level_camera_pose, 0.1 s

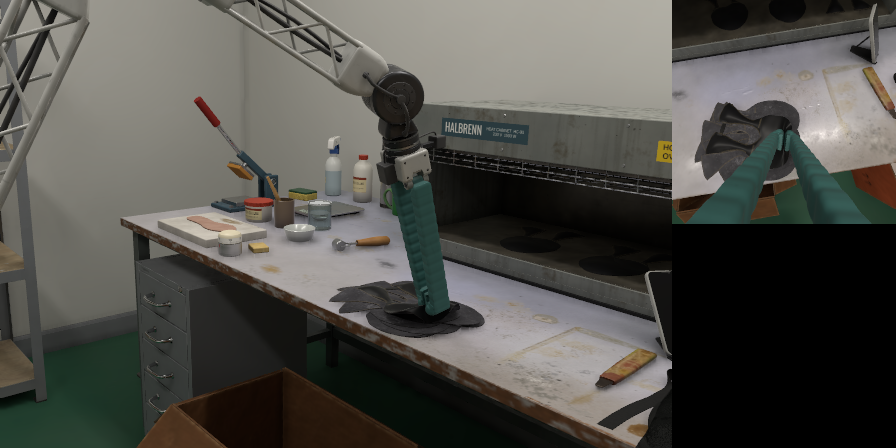R 194 435 1245, 24 95 19, 41 8 -91, 2. Camera 1244, 0 23 97, 100 -2 0
R548609561524595519541508409002

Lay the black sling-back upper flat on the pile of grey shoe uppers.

R547611564524595519541508409000
